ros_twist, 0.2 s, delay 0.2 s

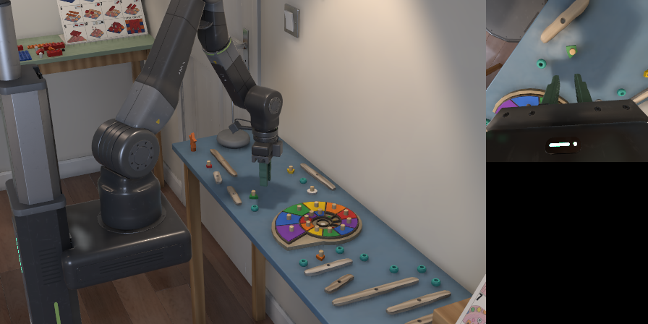R 460 95 71, 0 -1 -100, 63 78 0, 26. Base. Camera -278 -1510 981, 35 83 -44, 92 -39 -2

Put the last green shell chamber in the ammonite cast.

twist: {linear: {x: -0.023, y: 0.041, z: -0.031}, angular: {x: -0.03, y: -0.01, z: -0.03}}
gripper: {position: 0.026}
cmd_vel: {linear: {x: 0.000, y: 0.000}, angular: {z: 0.00}}
